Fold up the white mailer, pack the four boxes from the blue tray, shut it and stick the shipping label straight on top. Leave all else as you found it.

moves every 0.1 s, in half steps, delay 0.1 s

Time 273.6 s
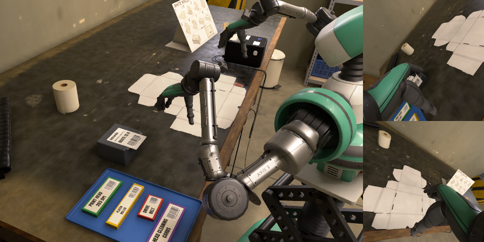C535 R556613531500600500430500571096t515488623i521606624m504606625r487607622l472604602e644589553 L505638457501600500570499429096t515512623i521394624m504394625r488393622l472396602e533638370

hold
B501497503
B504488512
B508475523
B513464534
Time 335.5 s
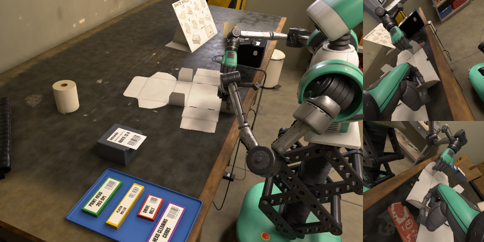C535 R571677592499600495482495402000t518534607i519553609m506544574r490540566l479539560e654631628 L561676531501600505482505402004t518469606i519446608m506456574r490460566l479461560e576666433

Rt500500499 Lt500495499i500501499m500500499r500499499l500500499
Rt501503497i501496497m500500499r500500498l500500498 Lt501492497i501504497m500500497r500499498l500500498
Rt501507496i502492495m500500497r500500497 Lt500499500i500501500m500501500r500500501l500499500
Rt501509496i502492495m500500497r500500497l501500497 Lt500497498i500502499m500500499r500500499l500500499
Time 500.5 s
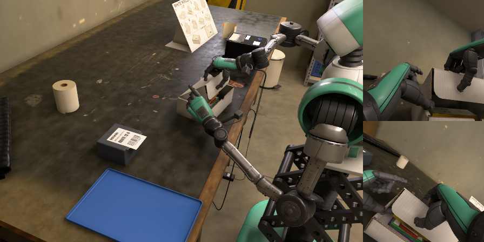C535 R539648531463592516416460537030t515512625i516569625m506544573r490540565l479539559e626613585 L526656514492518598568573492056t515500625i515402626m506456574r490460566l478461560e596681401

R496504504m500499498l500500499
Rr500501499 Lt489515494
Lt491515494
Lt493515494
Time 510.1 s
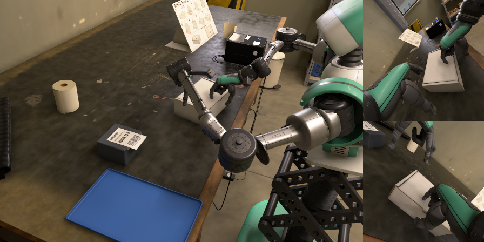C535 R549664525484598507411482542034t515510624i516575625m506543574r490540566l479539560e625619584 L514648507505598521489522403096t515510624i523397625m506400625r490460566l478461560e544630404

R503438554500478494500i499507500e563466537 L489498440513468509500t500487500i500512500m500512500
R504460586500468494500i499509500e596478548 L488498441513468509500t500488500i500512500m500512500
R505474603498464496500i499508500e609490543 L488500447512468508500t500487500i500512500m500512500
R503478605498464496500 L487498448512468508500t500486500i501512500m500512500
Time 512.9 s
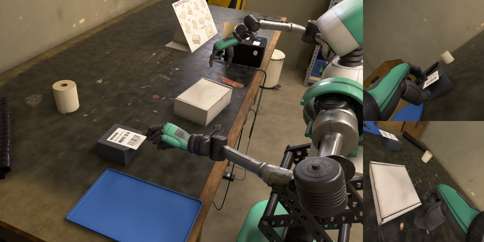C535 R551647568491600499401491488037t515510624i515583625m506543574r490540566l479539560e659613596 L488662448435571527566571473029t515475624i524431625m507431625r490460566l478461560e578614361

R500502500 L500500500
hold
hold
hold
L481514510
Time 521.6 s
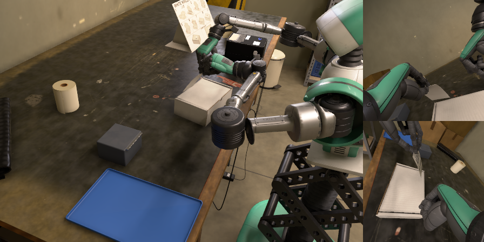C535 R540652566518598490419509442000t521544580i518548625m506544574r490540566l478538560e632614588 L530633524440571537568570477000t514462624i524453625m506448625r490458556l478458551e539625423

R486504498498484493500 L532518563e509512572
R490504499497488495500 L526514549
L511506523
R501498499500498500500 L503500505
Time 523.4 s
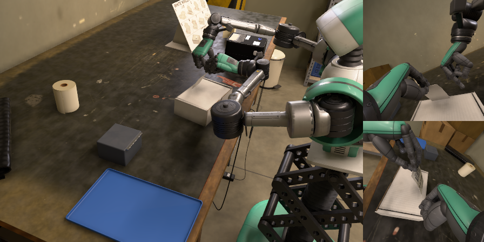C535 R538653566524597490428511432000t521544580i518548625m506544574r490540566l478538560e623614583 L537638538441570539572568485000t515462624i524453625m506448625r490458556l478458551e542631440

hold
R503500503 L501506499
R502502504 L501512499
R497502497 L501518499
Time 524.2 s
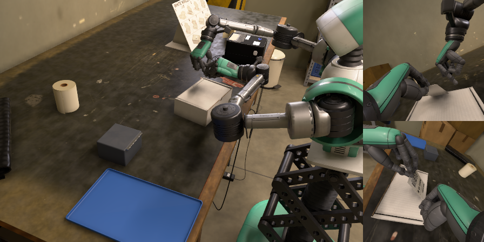C535 R535655562524597490428511432000t521544580i518548625m506544574r490540566l478538560e621615582 L538644538441570539572568485000t515462624i524453625m506448625r490458556l478458551e542633440

R463516443 L529536480e504512496
R468520445 L529540483e505518497
R476522455 L523542486e505520497
R487526472500500500500 L516538491e505518497
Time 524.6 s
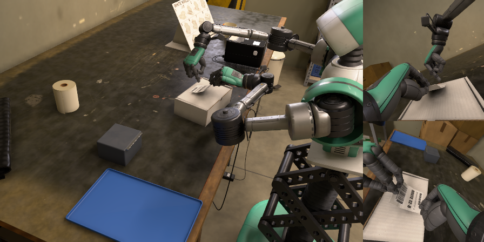C535 R527658551524597491428511432000t521544580i518548625m506544574r490540566l478538560e614616576 L544651534441570540571568485000t515462624i524453625m506448625r490458556l478458551e543636439

R494526486 L511532494e504514498
R497526495 L505524497
R501522499 L503516497t503489497
R501514501 L501508499
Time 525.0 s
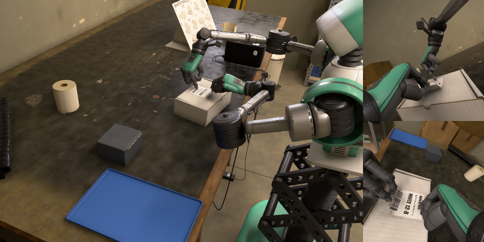C535 R526664548524597490428511432000t521544580i518547624m506544574r490540566l478538560e612618574 L546658533441570540571568485000t515462624i524453625m506448625r490458556l478458551e544639438

Ri499502501
hold
Ri499504501
Ri499504501
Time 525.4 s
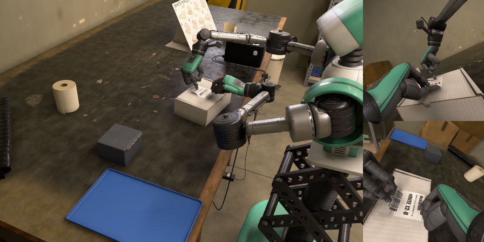C535 R526664547524597490428511432000t521544580i518545623m506544574r490540566l478538560e612619574 L546658532441570539571568485000t515462624i524453625m506447625r490458556l478458551e544640438

hold
R502502504
R500492503
R501482501i499505502
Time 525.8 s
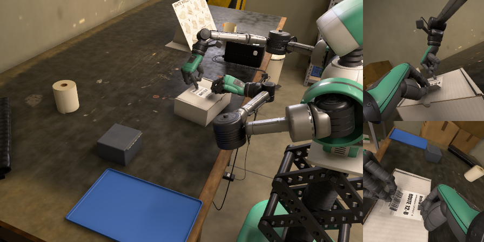C535 R526664547524597491428511432000t521543580i518545624m506544574r490540566l478538560e612619574 L546658532441570539572568485000t515462624i524453625m506447625r490458556l478458551e544640438

R505476497i499504501
R515484492i500502501
R527496484e523494523
R527512484
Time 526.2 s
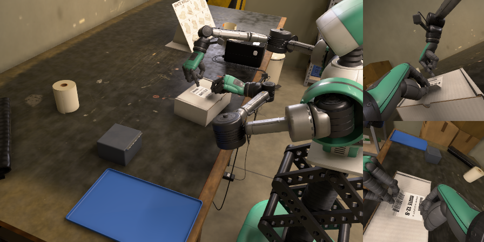C535 R528661546524597491428511432000t521544580i517547624m506544574r490540566l478538560e614618575 L546658532441570539572568485000t515462624i524453625m506447625r490458556l478458551e544640438

R514524491
R503528497
R499520501
R501508501
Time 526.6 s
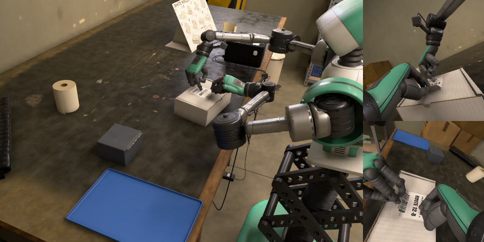C535 R530664544524597490428511432000t521544580i518546624m506544574r490540566l478538560e617619578 L546658532441570539572568485000t515462624i524453625m506447625r490458556l478458551e544640438

R503494503i499503501
R503482503i499503501
R504476498
R512484492
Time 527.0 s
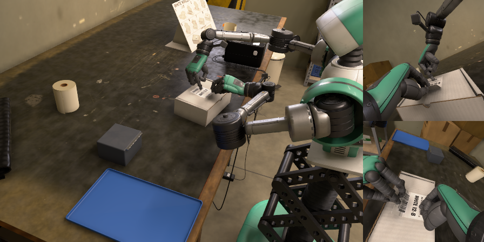C535 R531662545524597491428511432000t521544580i517548625m506544574r490540566l478538560e617618578 L546658532441570539572568485000t515462624i524453625m506447625r490458556l478458551e544640438

R523496486i500499500
R523510486
R512524492
R501530499
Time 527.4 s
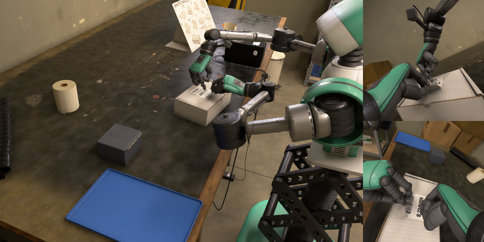C535 R535662542524597491428511432000t521544580i517548624m506544574r490540566l478538560e620618580 L546658532441570539572568485000t515462624i524453625m506447625r490458556l478458551e544640438

R499526501
R500522503
hold
hold
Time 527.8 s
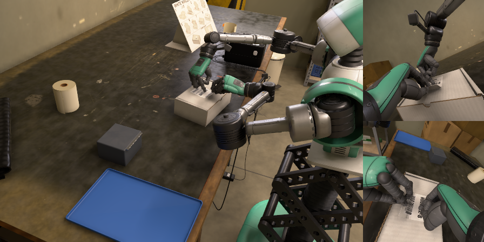C535 R534664541523597490428510432000t521544580i518543623m506544574r490540566l478538560e620620580 L546658532441570539571568485000t515462624i524453625m506447625r490458556l478458551e544640438

Ri499505502
Ri499506502
Ri499507502 Lt502494498i499503499m500502499
Lt501500500i500501500m500501500
Ri498510503 Lt500501500i500499500m500499500
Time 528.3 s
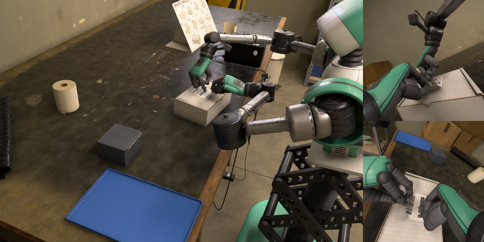C535 R534665541523597490428510432000t521543580i518544623m506544574r490540566l478538560e620620580 L546658532441570539571568485000t515462624i524452625m506447625r490458556l478458551e544640438

Ri498511503 Lt500502500i501495501m500498500
Lt500502500i501495501m500497500
Ri498511503 Lt500502500i500498499m500497500
Ri498512504 Lt501508500i501487501m500492500r500500503l500501501
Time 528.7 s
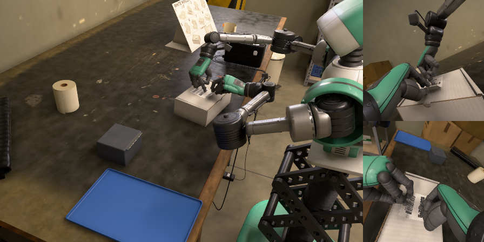C535 R534664541523597490428510432000t521543581i518544623m506544574r490540566l478538560e620620580 L546658532441570539571568485001t515465625i524453625m506445625r490458556l478458551e544640438

Lt501510499i501486501m500492500r500501504l500502505
Ri498511503 Lt501509499i501487501r500503504l500501504
Lt502506499i499494500r500501505l500501503
Lr500501505l500500502
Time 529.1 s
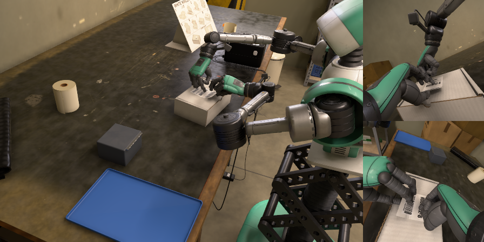C535 R534664541523597490428510432000t521544580i518545623m506544574r490540566l478538560e620620580 L546658532441570539571568485022t514474624i525438626m506437625r490460560l478460555e544640438

Ri498512504 Lt503501500
Ri498513504 Ll501500502
Lt503499501r500500502
Ri498512504 Lt500496501l500500502
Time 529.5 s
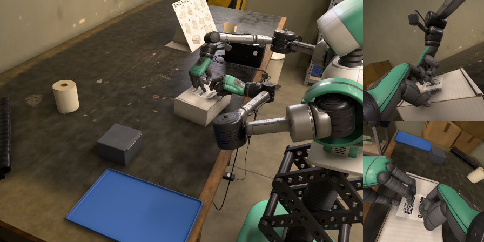C535 R534664541523597490428510432000t521544580i518546623m506544574r490540566l478538560e620620580 L546658532441570540571568485025t516476624i524437625m506436625r490460565l479460557e544640438

Ri498512504 Lt499495501
hold
Ri498511503 Lt499497500l501501501
hold
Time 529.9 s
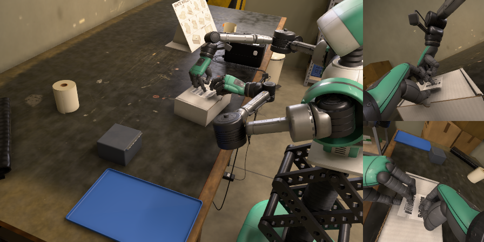C535 R534664542523597490428510432000t521544580i518545624m506544574r490540566l478538560e620620580 L546658532441570540571568485020t515471625i524437625m506436625r490460566l478460559e544640438

L495502503
Ri498513504
Ri498512504
Ri498511503
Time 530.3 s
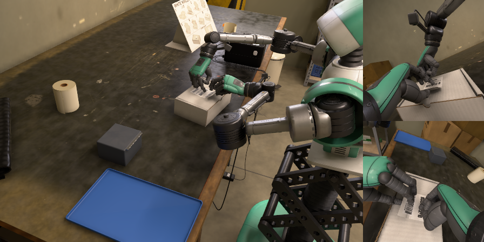C535 R534664541523597490428510432000t521544580i518546623m506544574r490540566l478538560e620620580 L546658532441570539571568485019t515470625i524437625m506436625r490460566l479461560e544640438

Ri498510503
Ri498509503
L495492503
Ri498509503 L496482504
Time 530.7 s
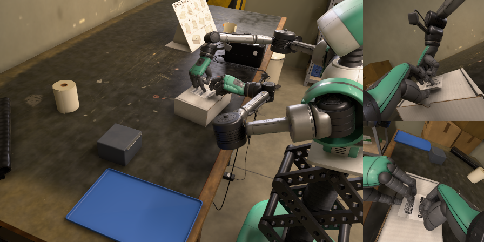C535 R534664541523597490428510432000t521544580i518545623m506544574r490540566l478538560e620620580 L546658532441570539572568485019t515470625i524437625m506436625r490460566l479461560e544640438

Ri499507502 L496474504
L497472503
L497470503
Ri498508503 L499468501e495482503
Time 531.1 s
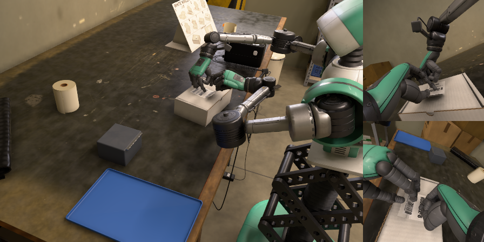C535 R534664541523597490428510432000t521544580i518545623m506544574r490540566l478538560e620620580 L545652533441570539572568485019t515470625i524437625m506436625r490460566l479461560e544638439

L500466500e495480503
Ri499507502 L503466500e496484504
Ri499504501 L504466498e496486504
L504468498
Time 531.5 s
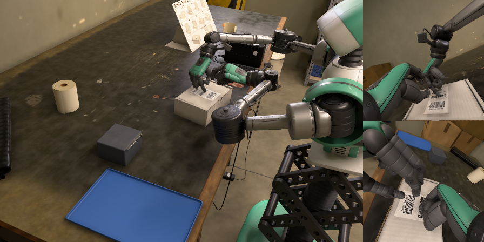C535 R534664541523597490428510432000t521544580i518545623m506544574r490540566l478538560e620620580 L546645532441570540571568485019t515470625i524437625m506436625r490460566l479461560e543635439

Ri499505502 L501480501
Ri499505502 L500492503
Ri499504502
Ri499503502
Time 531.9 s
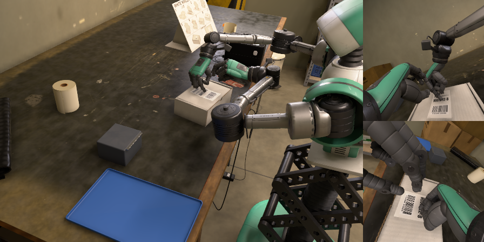C535 R534664541523597490428510432000t521544580i518545623m506544574r490540566l478538560e620620580 L546641532441570539572568485019t515470625i524437625m506436625r490460566l479461560e542633440

Ri500502501
Ri499500500
Ri500501500
Ri500501500
L500500503
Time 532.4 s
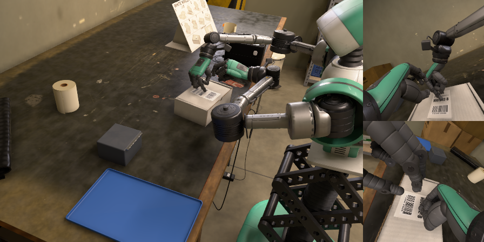C535 R534665541523597490428510432000t521544580i518542622m506544574r490540566l478538560e620620580 L546641532441570539572568485019t515470625i524437625m506436625r490460566l479461560e542633440

Ri499502501
hold
Ri499502501
L490502494497506500500t500505500i500494500m500495500
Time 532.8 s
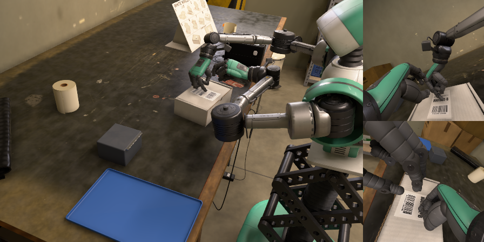C535 R534665541523597490428511432000t521544580i519540621m506544574r490540566l478538560e620620580 L546641532441570539572568485019t515470625i524437625m506436625r490460566l479461560e543633440

L470502479492518503500t500511500i500489500m500489500
R505504507e504492504 L457500467486526506500t500516500i500485500m500485500
R506484508i499503502 L454500462483530507500i500488500m500488500
R509472508 L454500462485530505500
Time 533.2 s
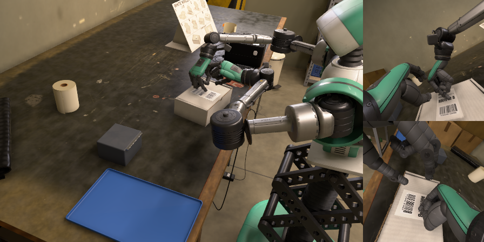C535 R535665542524597491428511432000t521544580i518541622m506544574r490540566l478538560e620619580 L540642527444572542566569471044t515482625i524424626m506424625r490460566l479461560e540631428

R509470502i500502501 L455500463486530506500i500498500e510464386
R518484492i499505502 L448500462486530504500
R531498480 L434502460487532499500
R531514480 L421506462490532496500
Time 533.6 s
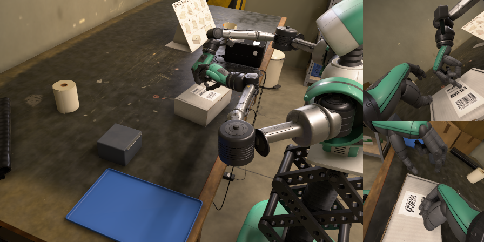C535 R538660542524597491428511432000t521544580i518546624m506544574r490540566l478538560e622617582 L529642520452575545555566449053t515487625i524420625m506419625r490460566l479461560e542623405

R515526489 L413506463490532494500
R504528498 L407508463491532492500
R499520501 L407508463491532492500
R499506501 L426502472495524493500
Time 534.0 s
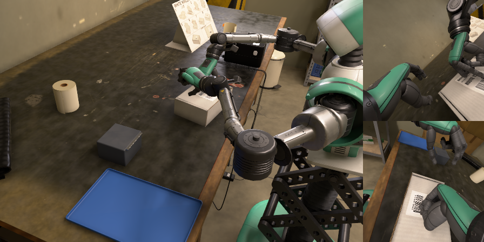C535 R541664539524597490428511432000t521544580i517547624m506544574r490540566l478538560e625619584 L511644512467581549544559433053t515487625i524420625m506419625r490460566l479461560e549618388

R500490503 L461496487
R503478503i500503501
R506474500i500501500
R516484491
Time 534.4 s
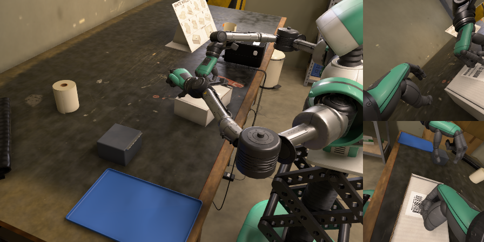C535 R541662539524597490428511432000t521544580i517548625m506544574r490540566l478538560e625619584 L504644509472582550540558429053t515487625i524420625m506419625r490460566l479461560e550614385

R529496480e521492513
R529512480i500502501
R515526492i500502501
R503528500
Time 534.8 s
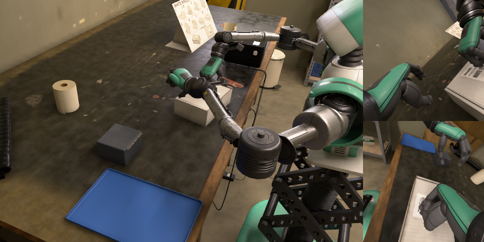C535 R546662536524597491428511432000t521544580i518546624m506544574r490540566l478538560e628618586 L505644509472582550540558429053t515487625i524420625m506419625r490460566l479461560e550614385

R499520501
R500512500
Ri499503501
hold
Ri499504501
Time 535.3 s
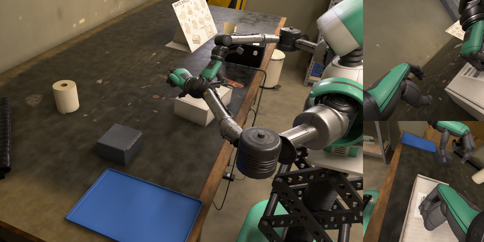C535 R546665536524597490428511432000t521544580i518545624m506544574r490540566l478538560e628619586 L505644509472582550540558429053t515487625i524420625m506419625r490460566l479461560e550614385

Ri499505502
hold
R500510503i499505502
L500498500
Ri498506502
Ri498507502
hold
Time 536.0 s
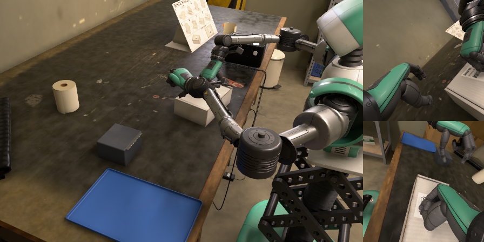C535 R546665536524597490428511432000t521544580i518545623m506544574r490540566l478538560e628619586 L505644509472582550540558429053t515487625i524420625m506419625r490460566l479461560e551614385

Ri498508503
R500508503i498507502
R500496503i498509503
R502482504
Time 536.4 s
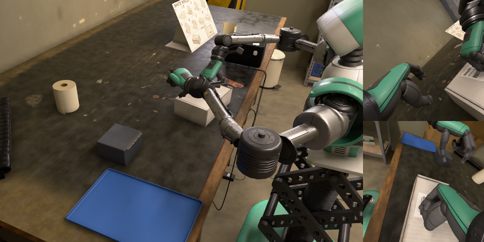C535 R546665536524597490428511432000t521544580i518546624m506544574r490540566l478538560e628619586 L505644509472582550540558429053t515487625i524420625m506419625r490460566l479461560e551614385

R497472503
R489474503i500498499
R459482509i501496499
R426490514
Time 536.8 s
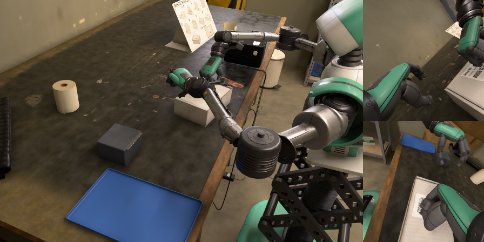C535 R545661537524597490428511432000t521544580i516552626m506544574r490540566l478538560e627618586 L504644509472582550540558429053t515487625i524420625m506419625r490460566l479461560e551614385

R407500517e424490444 L499502499
R409506518 Le500492500
R437510516
R471516512i500499500
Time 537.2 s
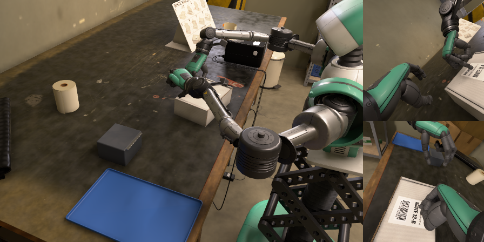C535 R527660541525596490428512432000t521544580i517548625m506544574r490540566l478538560e613616574 L504644509472582550540557429053t515487625i524420625m506419625r490460566l479461560e551614385

R492522506
R497524503
R499520501
R500516500
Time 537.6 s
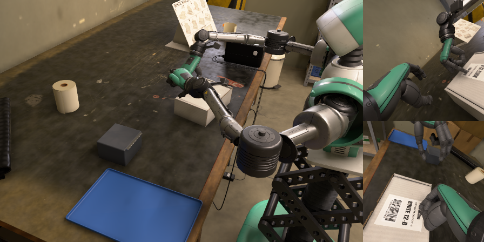C535 R523663542524597490428511432000t521544580i517547624m506544574r490540566l478538560e610618571 L505644509472582550540558429053t515487625i524420625m506419625r490460566l479461560e551613385

R501516501
R503512503
R503498503
R504480504i499504501
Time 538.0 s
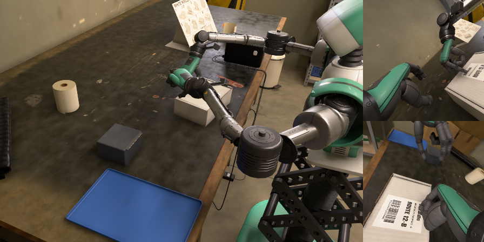C535 R523664542523597490428511432000t521544580i518544623m506544574r490540566l478538560e610618571 L505644509472582550540558429053t515487625i524420625m506419625r490460566l479461560e551613385

R509464508i499504501
R513458509i500502501
R510472506i500498500
Ri500498500
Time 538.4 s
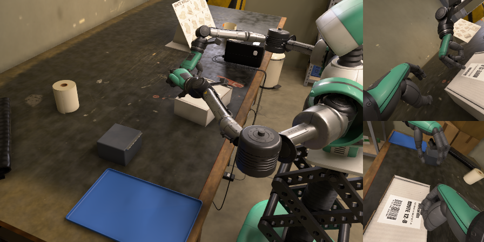C535 R525658543524597491428511432000t521544580i517549625m506544574r490540566l478538560e611616572 L504644509472582550540558429053t515487625i524420625m506419625r490460566l479461560e551613385

Ri500499500
hold
R503496503
R521480521
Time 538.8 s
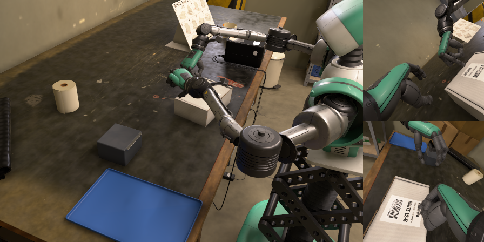C535 R525657543524597491428511432000t521544580i517547624m506544574r490540566l478538560e611615573 L504644509472582550540558429053t515487625i524420625m506419625r490460566l479461560e551613385

R542464543
R554460556e551482545
R559464560e555484543
R562470563e555492541
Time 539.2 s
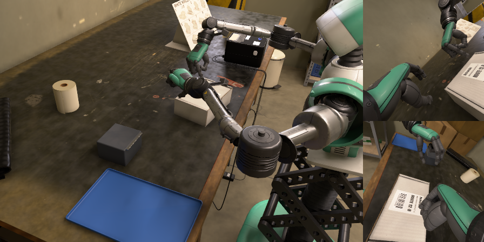C535 R532651551524597491428511432000t521544580i517548624m506544574r490540566l478538560e618613579 L504644509472582550540558429053t515487625i524420625m506419625r490460566l479461560e551613385

R565476563e559496539
R565478563e560494535
R566478564
R565476566
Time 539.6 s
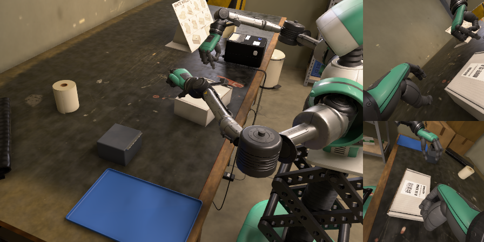C535 R546646564524597491427511432000t521544580i517548624m506544574r490540566l478538560e631612588 L504644509472582550540558429053t515487625i524420625m506419625r490460566l479461560e551613385

R560480559
R538488536
R513496512
hold
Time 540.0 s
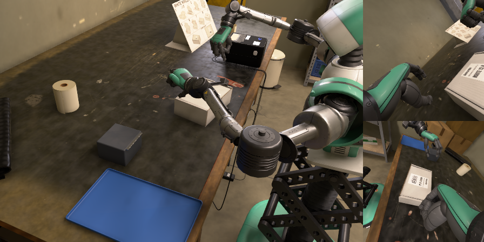C535 R558642576524597490427511432000t521544580i517548624m506544574r490540566l478538560e642612592 L505644509472582550540558429053t515487625i524420625m506419625r490460566l479461560e551613385

hold
hold
hold
R501498501
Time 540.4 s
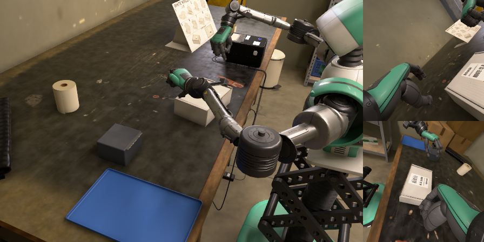C535 R558642576524597490428511432000t521544580i517548624m506544574r490540566l478538560e642612592 L504644509472582550540558429053t515487625i524420625m506419625r490460566l479461560e551613385

hold
hold
hold
hold
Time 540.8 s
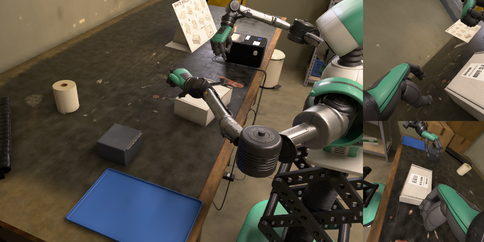C535 R558641576524597490428511432000t521544580i517548624m506544574r490540566l478538560e642612592 L504644509472582550540558429053t515487625i524420625m506419625r490460566l479461560e551613385

hold
hold
hold
hold
